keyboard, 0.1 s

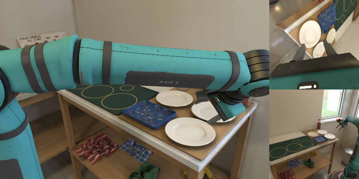R 207 321 557, -22 75 62, -41 -65 64, 60. Camera 500, -2 40 92, 100 4 0

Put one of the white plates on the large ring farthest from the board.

> d1 f9 s6 i3 e2 j2 x6
